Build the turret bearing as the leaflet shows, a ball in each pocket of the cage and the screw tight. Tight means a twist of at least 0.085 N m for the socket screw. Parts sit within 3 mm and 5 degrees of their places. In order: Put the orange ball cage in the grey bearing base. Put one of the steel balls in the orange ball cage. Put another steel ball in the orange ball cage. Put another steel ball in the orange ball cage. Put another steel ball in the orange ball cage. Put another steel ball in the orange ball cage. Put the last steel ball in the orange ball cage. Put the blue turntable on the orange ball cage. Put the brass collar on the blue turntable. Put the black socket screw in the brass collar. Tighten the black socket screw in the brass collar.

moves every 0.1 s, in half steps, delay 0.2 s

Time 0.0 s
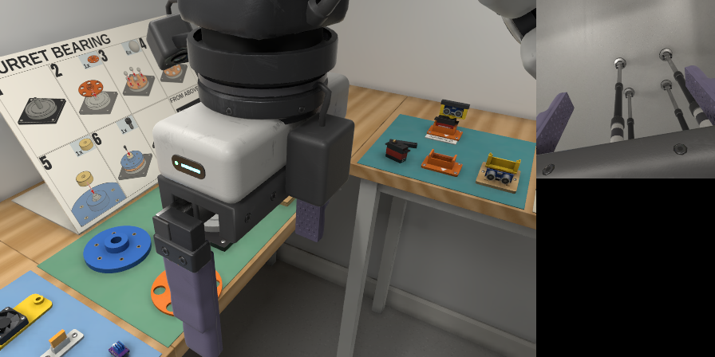C532 R501553300500600500555500584110e568516357

hold
B500498500
B501494500
B503487500
B505480500
B506474499
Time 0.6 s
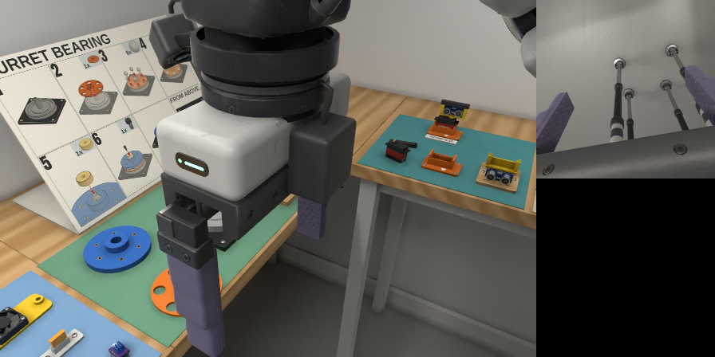C532 R502553301500600500555500584110e569516357

B507469499
B508464499
B509460500
B510457499
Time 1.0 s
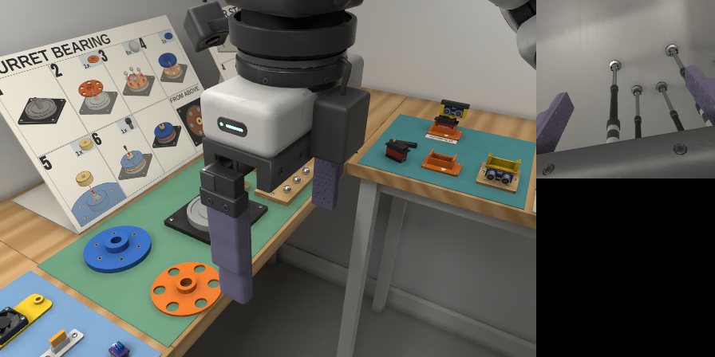C532 R506553312500600500555500584110e572516367

B510456499
B510456499
B510456499
B509458499
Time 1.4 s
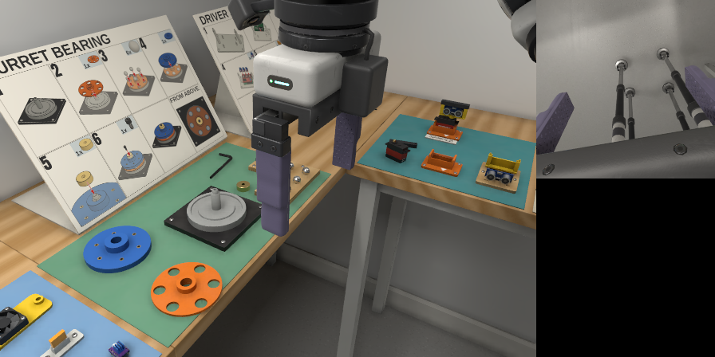C532 R511553327500600500555500584110e579516383

B509460499
B508464500
B507469500
B506475500
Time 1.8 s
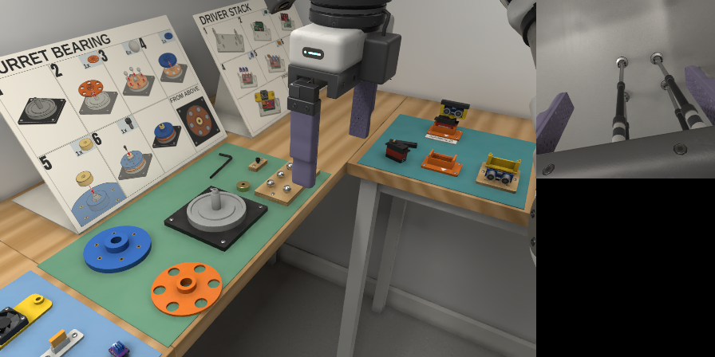C532 R518553345500600500555500583110e585516399

B504481499
B503487499
B501493500
hold
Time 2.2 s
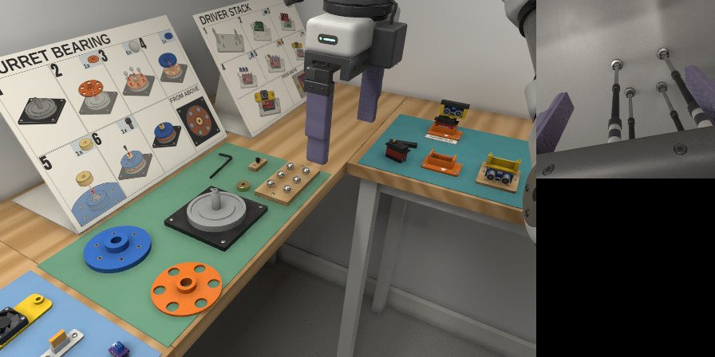C532 R522553355500600500555500583110e589516410

hold
hold
hold
R481512501500496500460
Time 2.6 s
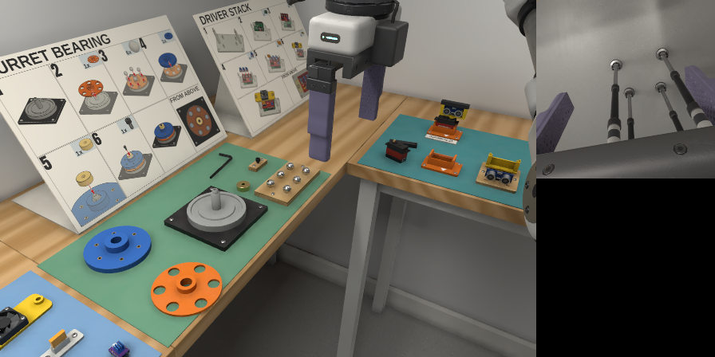C532 R522553355500600500555500583110e590516411

R460526500500494500460
R435540501500492500460
R420550501500492500500
R412554501499490502460e413524511
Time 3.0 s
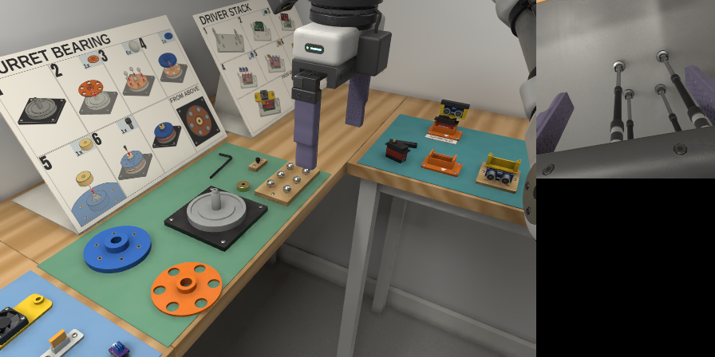C532 R519555356501600500553500585110e586516412

R408558501501490502460e404542515
R406558501501492502473e405542509
R406560501501492502500e415532499
R410560500499492502500e425528494
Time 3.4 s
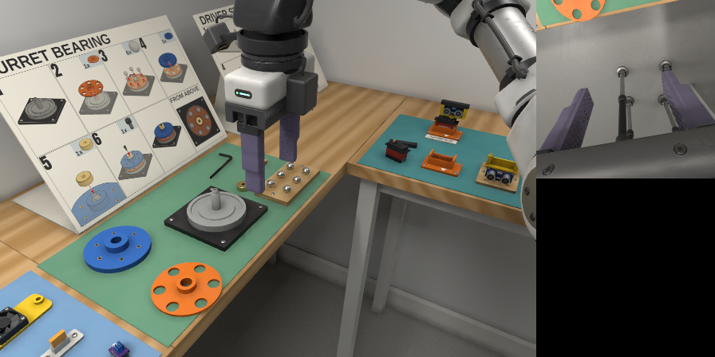C532 R500567356501600500547500588061e570520414

R412564501499490502500
R418572502499492502500
R428580503501492502500
R447588503501492502500
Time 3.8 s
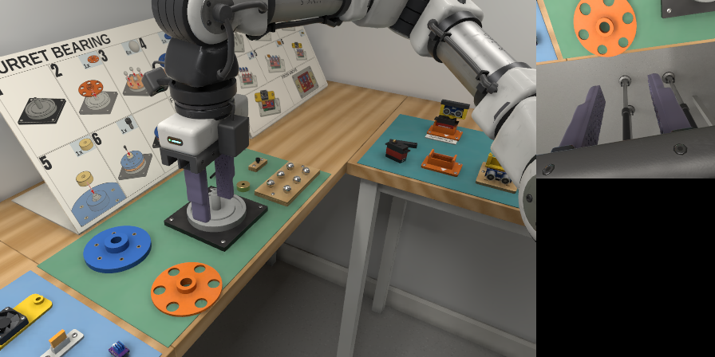C532 R482580355501600500542500591044e553527413

R465588500499490502500
R483574501500490500500
R494554500500492500500
R500528500
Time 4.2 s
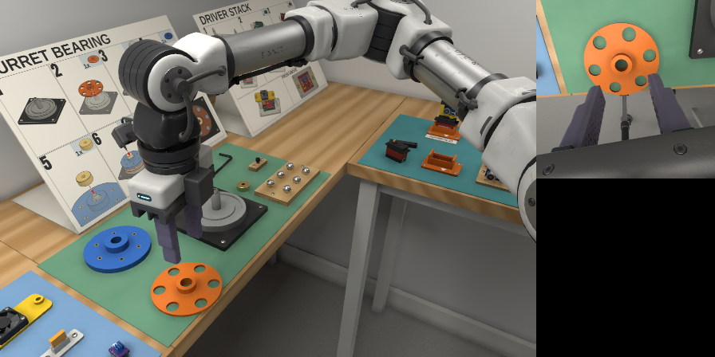C532 R472597356500600500536500593044e543535412

R500510500499498502500
hold
R500500500
hold
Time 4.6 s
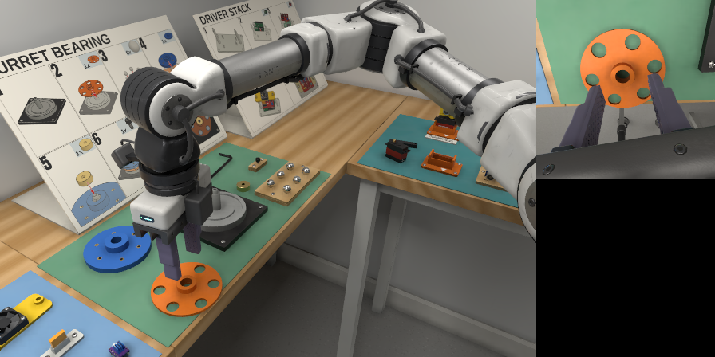C532 R472602356500600500533500594044e542539413

hold
R501514498
R499528496
R499536496
R499534498
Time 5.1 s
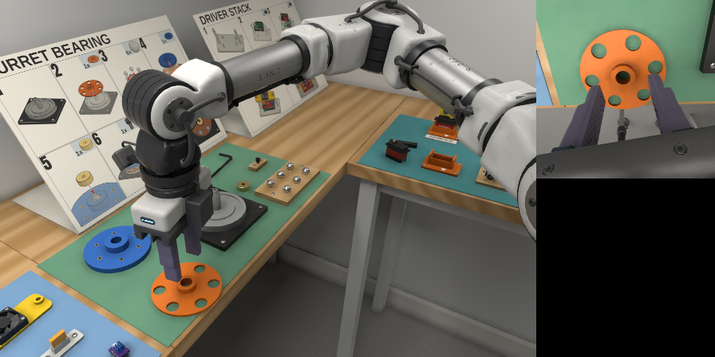C532 R472604355500600500533500594044e542539413

R501532498
R501528498
R500518500502500501500
hold
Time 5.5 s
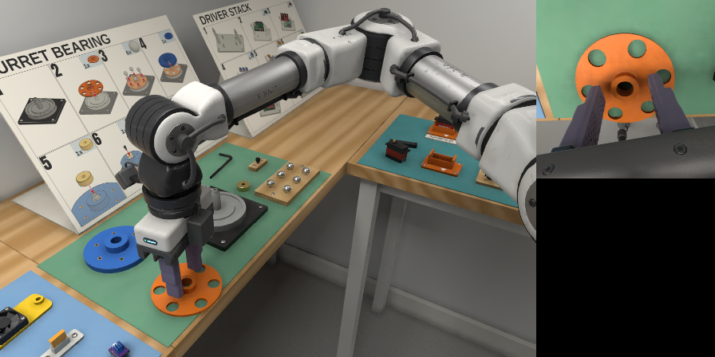C532 R472611355500600500533500594044e541543413

hold
hold
R500500500500500500460
R500500500500500500460
R500500500500500500460
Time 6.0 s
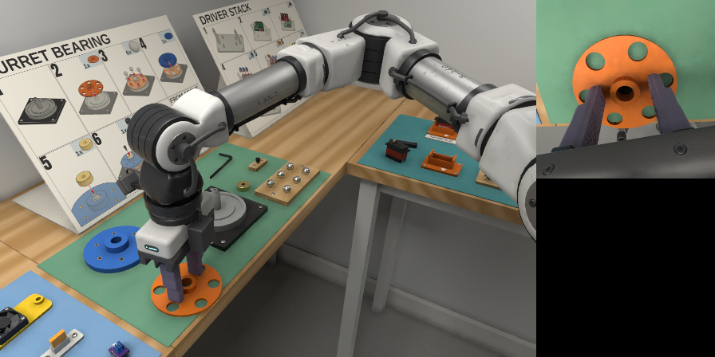C532 R472612355500600500533500594044e541544413

R500500500500500500466
hold
hold
R500488500500502500500
R500468500500506500500
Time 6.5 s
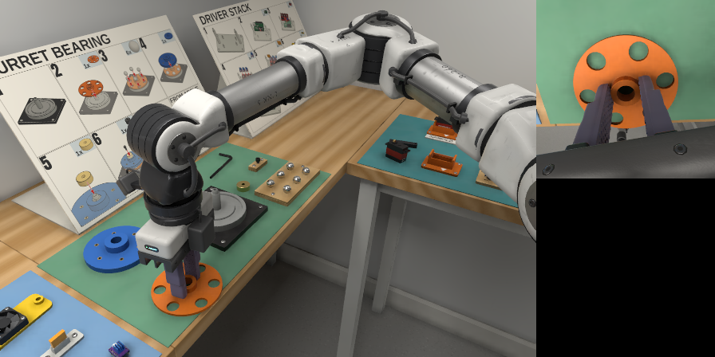C532 R472612355500600501533500594027e541544413

R500440506500508500500
R503416518498508499500
R508416544498510499500
R513444581500510500500
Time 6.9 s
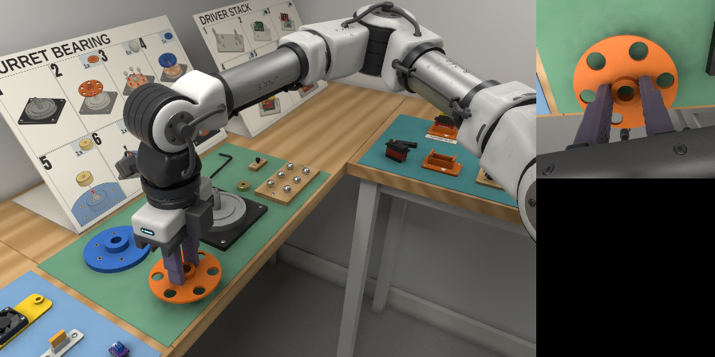C532 R472604355500600501537500593027e541541413

R516474607500510500500
R517492618500510500500
R517498618501510498500
R518502614501508498500
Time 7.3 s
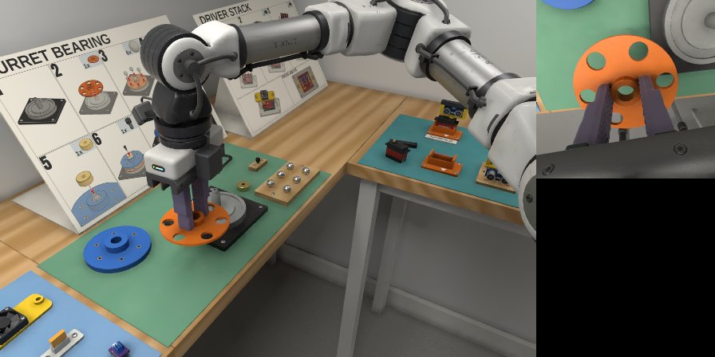C532 R474594372500600500543501590027e552536416

R515506596500508500500
R511514568502510501500
R505514539502508501500
hold
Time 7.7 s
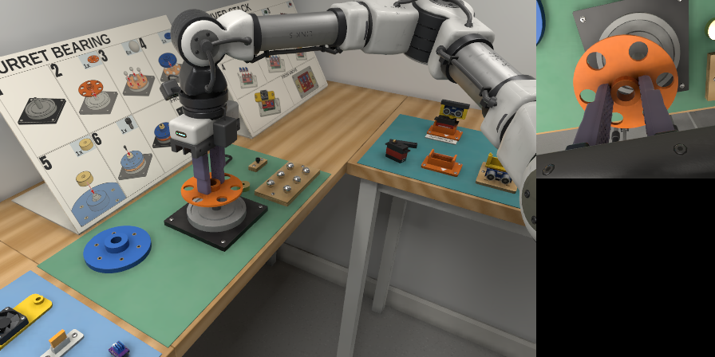C532 R477595393500600499549501587027e563538419

R501502504
hold
hold
R499504498
R499510498
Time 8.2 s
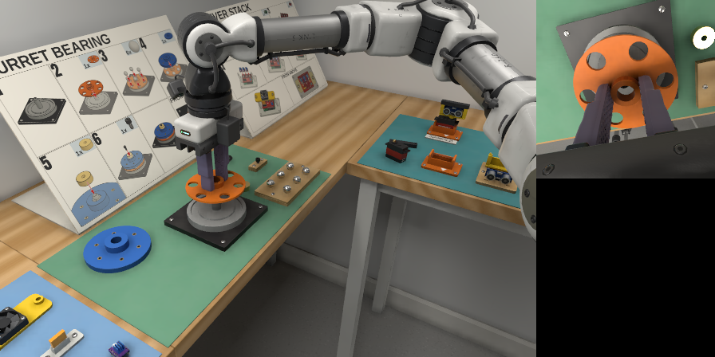C532 R477596396500600500551500586027e565539419

R499514498
R498516499
R498512499
R498510501
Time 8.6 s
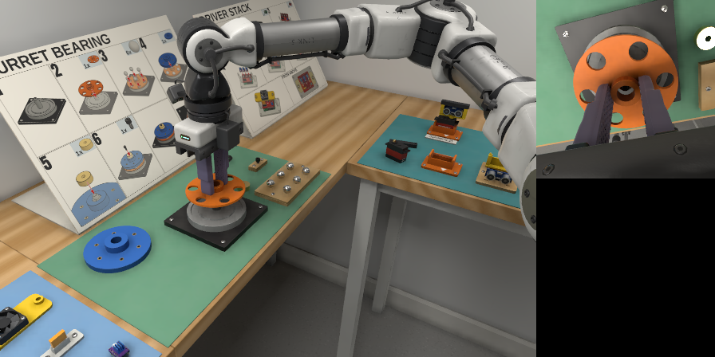C532 R477598396500600500551500586027e565540419

R500506500
R501506498
R502504499
R502502501
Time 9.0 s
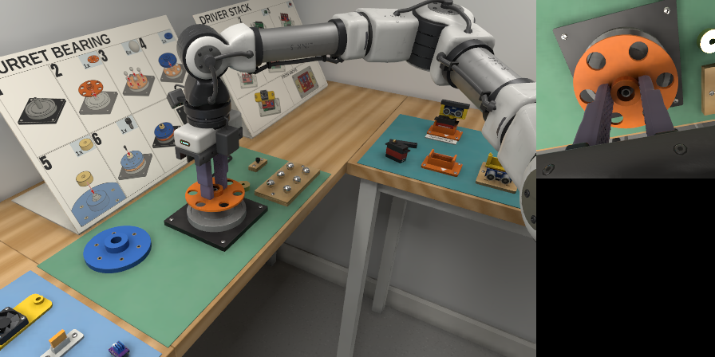C532 R477600396500600500551500586027e565541419

R501502502
R499502502
R500504500
hold
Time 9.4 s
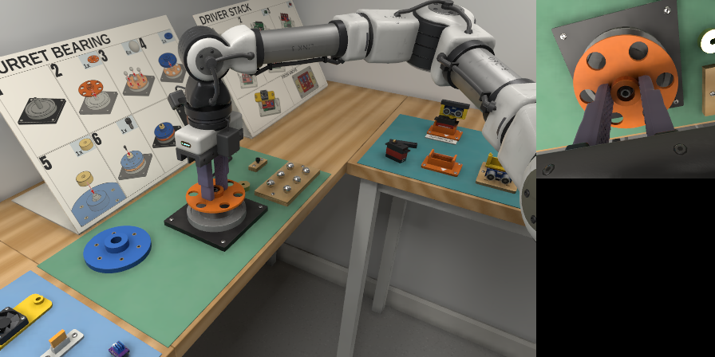C532 R477601396500600500551500586027e565541420

hold
hold
R500512500
R500524500
R500528500
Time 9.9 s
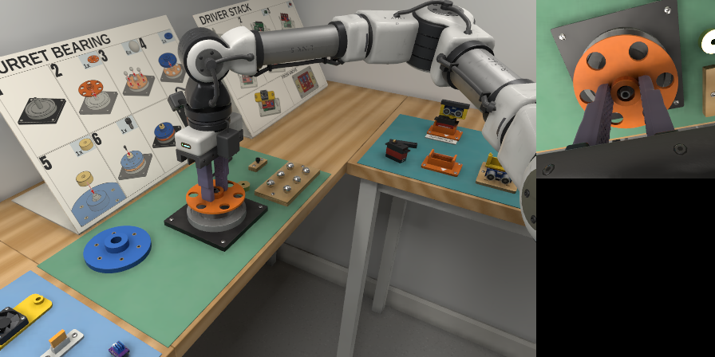C532 R477601396500600500551500586027e565541420

R500524500
R500516500
hold
R500502500
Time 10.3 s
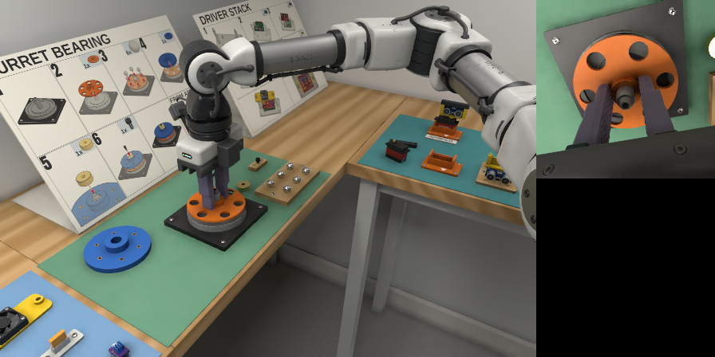C532 R477606396500600500551500586027e565544420

hold
hold
R500502500500500500510
R500500500500500500507
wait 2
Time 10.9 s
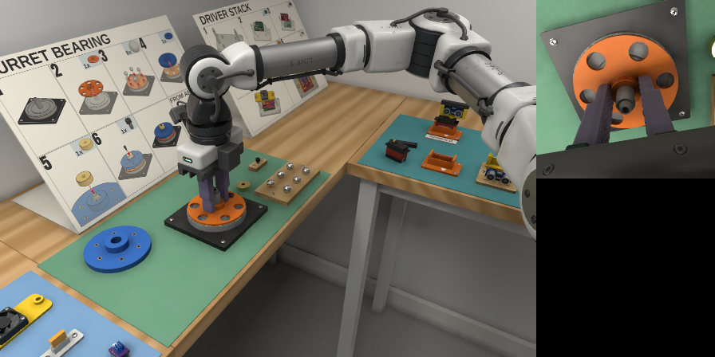C532 R477607396500600500551500586027e565544420

hold
hold
R500484500
R500454500
R512438510
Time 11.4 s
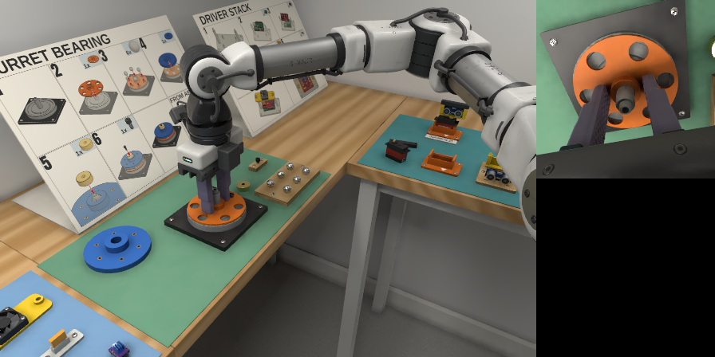C532 R477607396500600500551500586034e565544420

R533446529
R555468552
R573486570
R581500577
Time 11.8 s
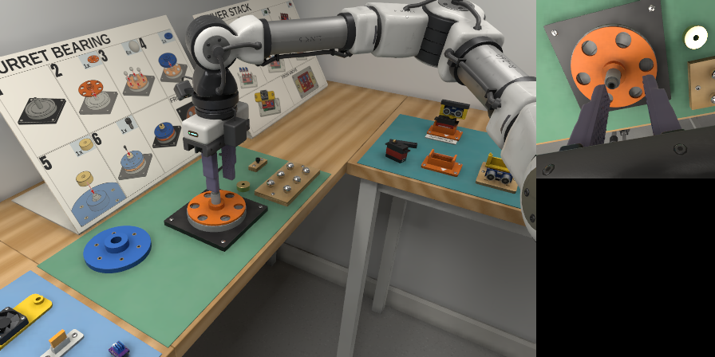C532 R481596400500600500551500586034e568539420

R584506576
R566516560
R537532536
R512534514501500498500
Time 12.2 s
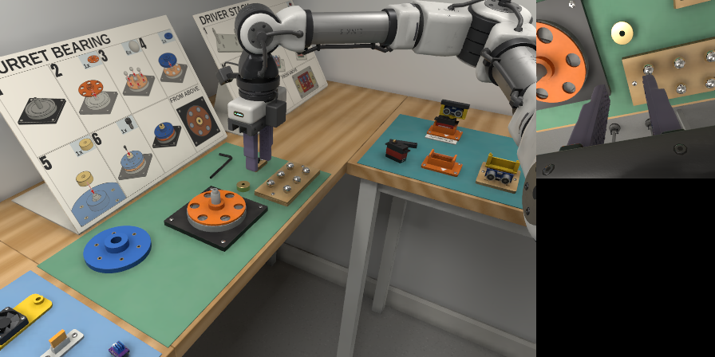C532 R497596415499600500551500586034e586540420

R503520503
hold
hold
hold
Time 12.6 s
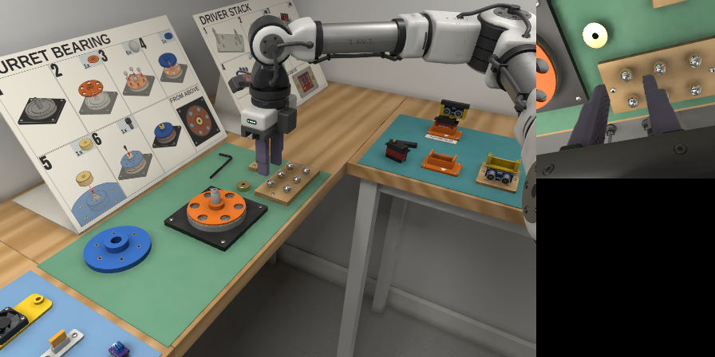C532 R500601418500600500551500586034e590543420

R500518500500500500490
R501538502
R501548502
R500542500
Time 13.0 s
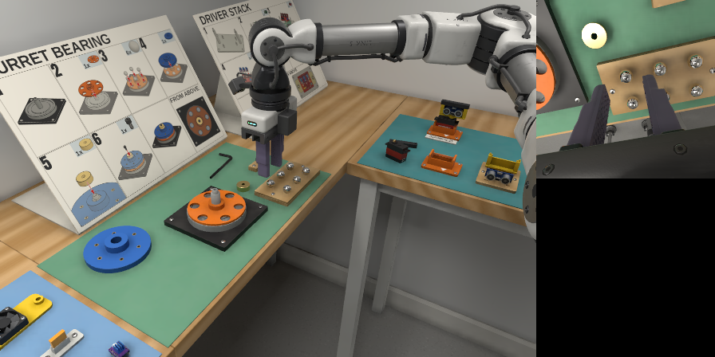C532 R500603418500600500551500586034e590543420

R500524500
R500510500
hold
hold
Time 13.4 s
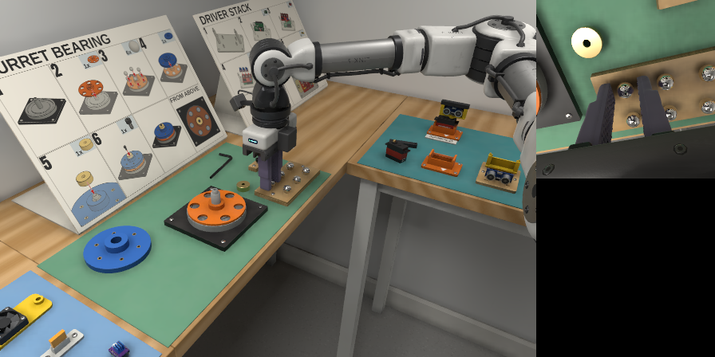C532 R500610418500600500551500586024e590547420

hold
hold
hold
R500500500500500500476
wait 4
R500500500
R500492500
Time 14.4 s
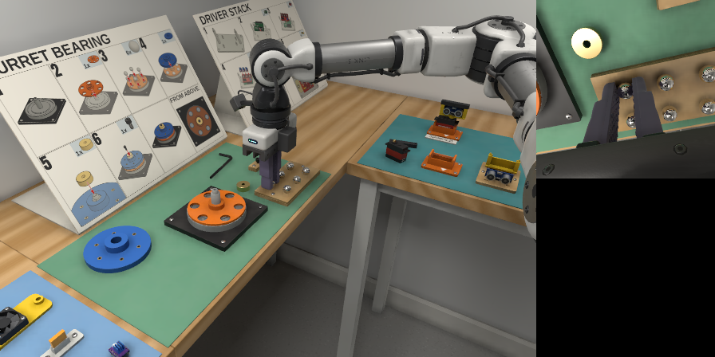C532 R500610418500600500551500586015e590547420

R500480500
R498458499
R497430497
R481424480
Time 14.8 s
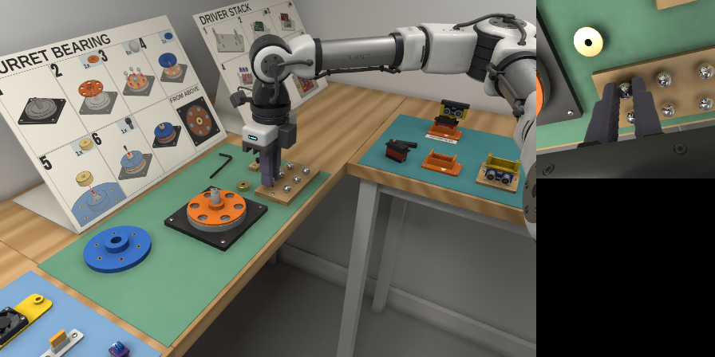C532 R500608418500600500551500586014e591546420

R456440451
R432466427
R421486415
R418498412
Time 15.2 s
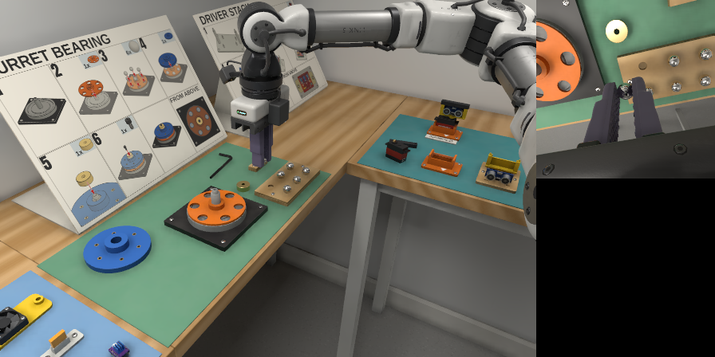C532 R494595412500600500551500586014e586540420

R420502413
R427504424
R445514440
R465524462
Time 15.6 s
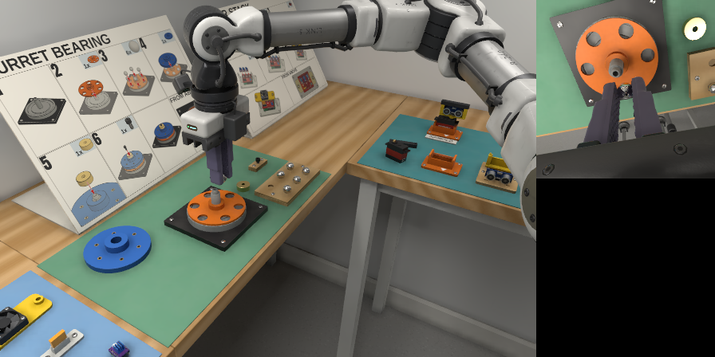C532 R478594394501600500551499586014e568537419

R484534485
R497538497
R500542500
R501538502
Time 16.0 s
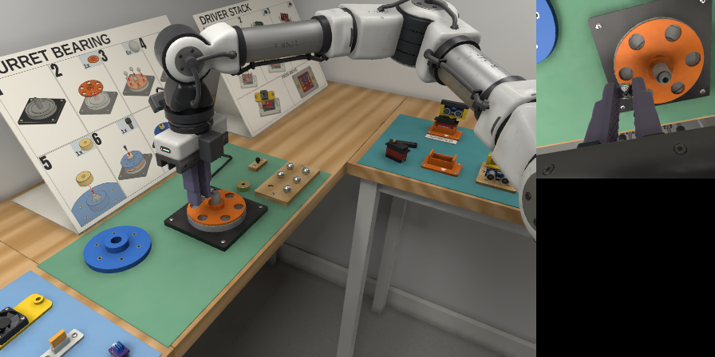C532 R472599388501600500551499586014e558539418

R500532500
R500522500
R500512500
hold
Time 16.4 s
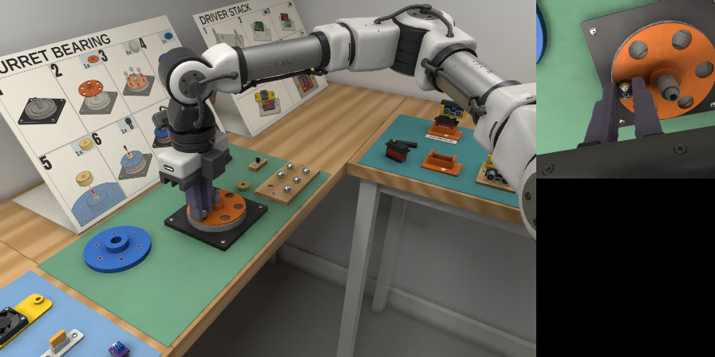C532 R472606388500600500551500586014e557542418

hold
R500500500500500500510
hold
hold
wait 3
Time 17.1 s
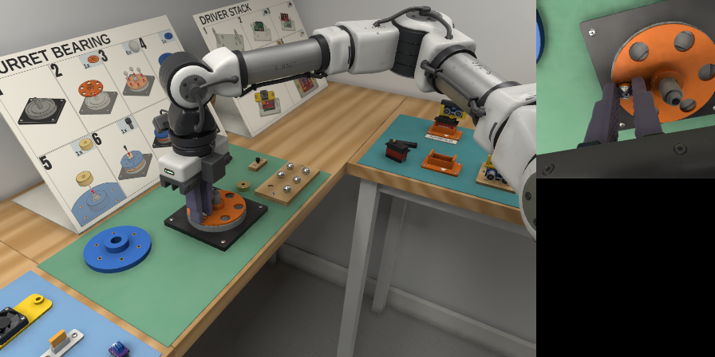C532 R472607388500600500551500586014e557543418

R500496500
R500480500
R500462500
R500446500
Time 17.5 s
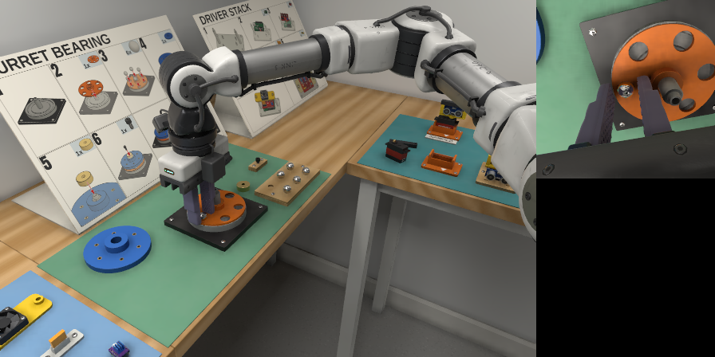C532 R472607388500600500551500586024e557543418

R504440501
R521448515
R543464530
R565482547
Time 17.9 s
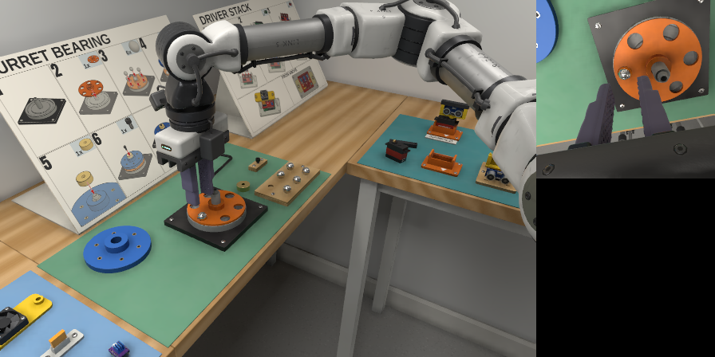C532 R473596388500600500551500586024e558538418

R579492555
R584500561
R586500562
R586500560
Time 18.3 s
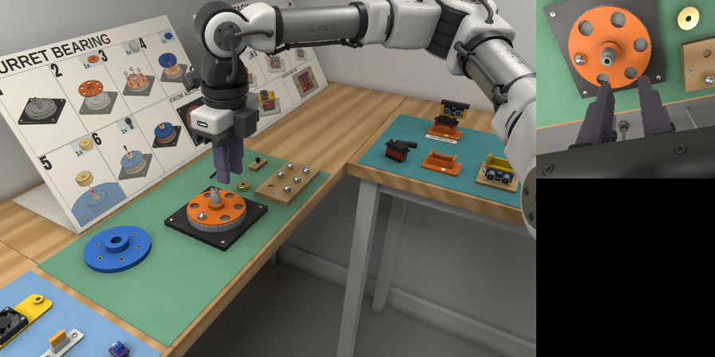C532 R486592398500600500551500586024e572536419

R583502558
R569512548
R552524537
R528540519
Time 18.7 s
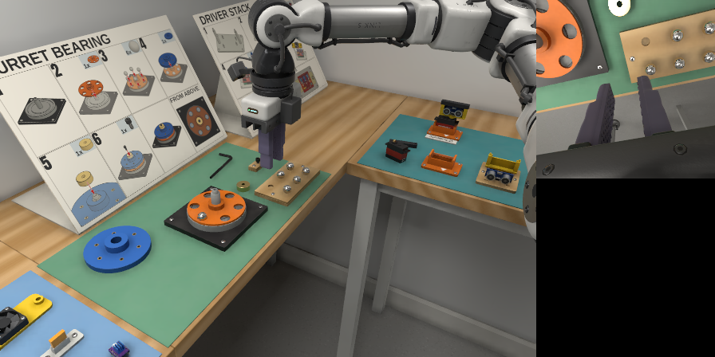C532 R503593410500600500551500586024e591538419

R510548509
R499552502
R500552500
R500548500
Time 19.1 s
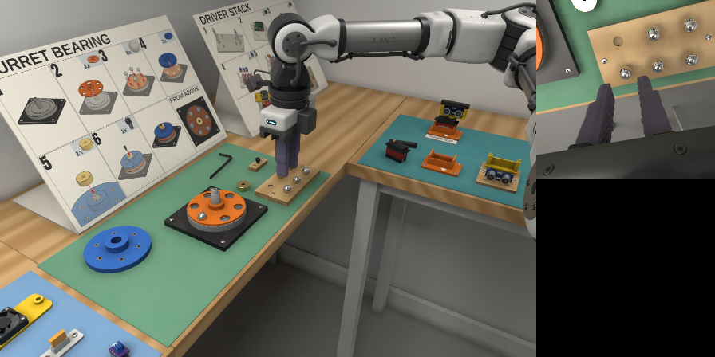C532 R508601413500600500551500586024e598542418

R500540500
R500524500
hold
R500502500
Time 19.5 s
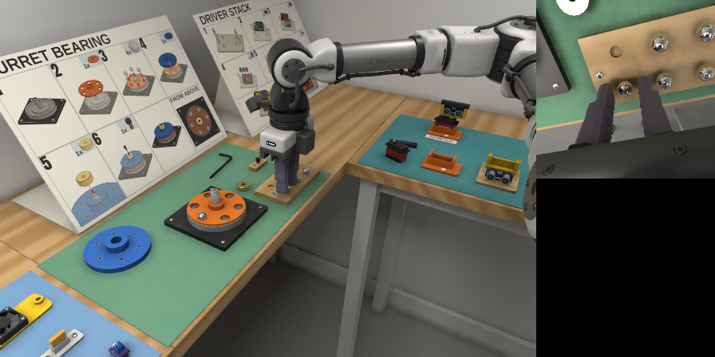C532 R508610413500600500551500586024e598547419

hold
hold
R500500500500500500476
hold
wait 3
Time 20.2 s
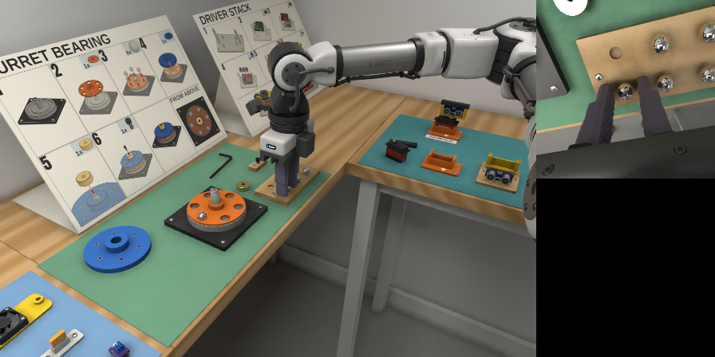C532 R508610413500600500551500586024e598547419

hold
R500492500
R500480500
R500456500
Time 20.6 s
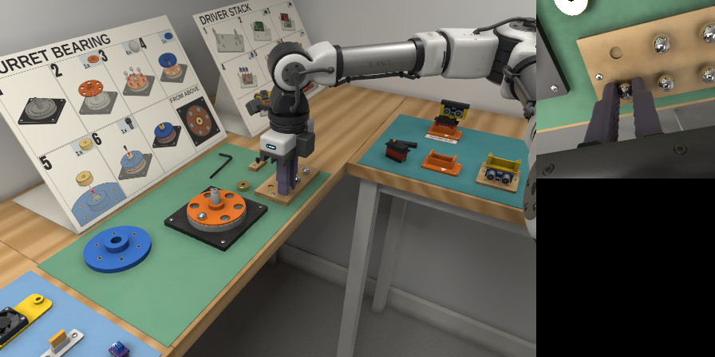C532 R508610413500600500551500586014e598547419

R500428500
R481416492
R450424479
R417450464
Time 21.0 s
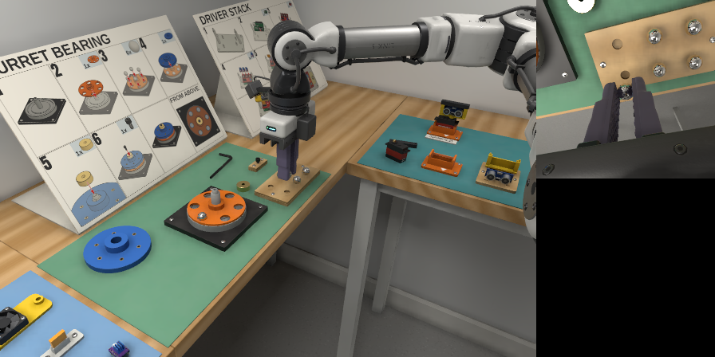C532 R507600413500600500551500586014e598543418

R398476457
R391496454
R389502454
R392510455
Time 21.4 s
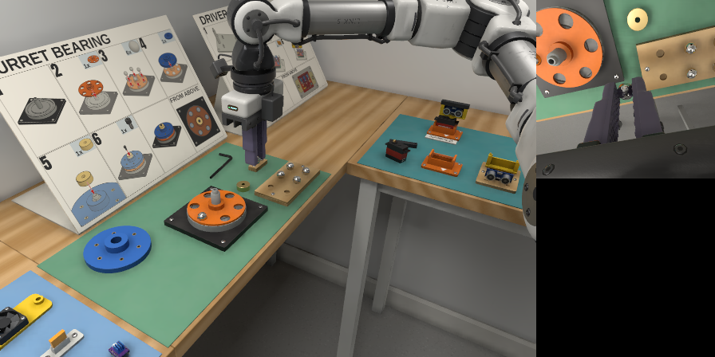C532 R491591406501600500551500586014e583537419

R402528458
R428550470
R462564486
R489564497
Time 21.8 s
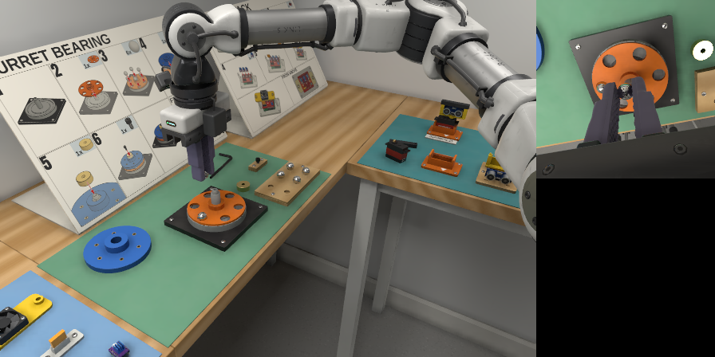C532 R470595397501600500551500586014e561537418

R499552502
R500534500
R502516501
hold
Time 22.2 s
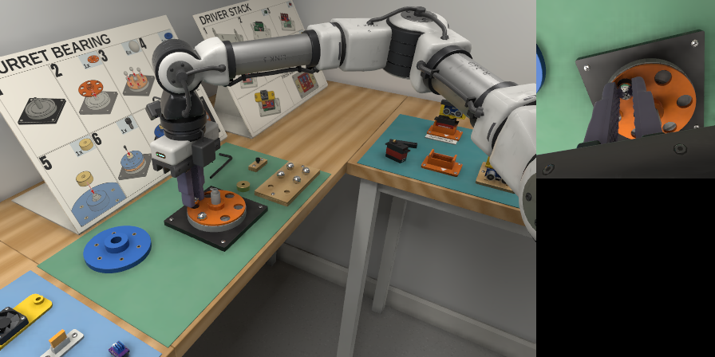C532 R468606396500600500551500586014e555543418

hold
hold
R500500500500500500510
hold
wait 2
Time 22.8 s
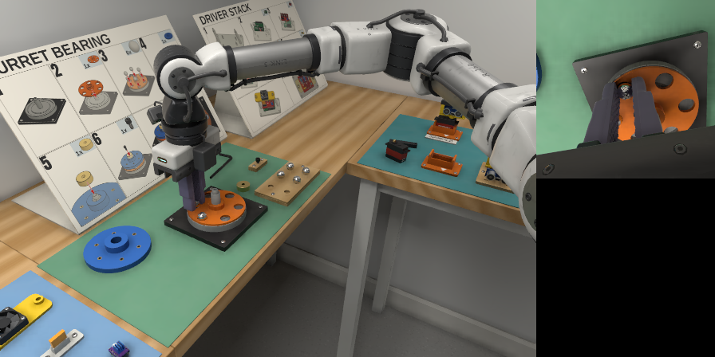C532 R468607396500600500551500586014e556544418

hold
hold
R500498500
R500486500
R501468502
